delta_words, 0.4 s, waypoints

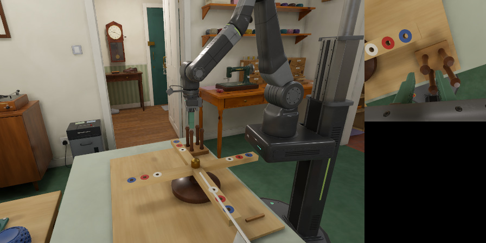R 30 310 841, 0 100 0, -6 0 100, 35. Base. Camera 470, -1 33 94, 100 3 0

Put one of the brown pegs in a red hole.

R left 1 down 53 tipright 1 B500500500
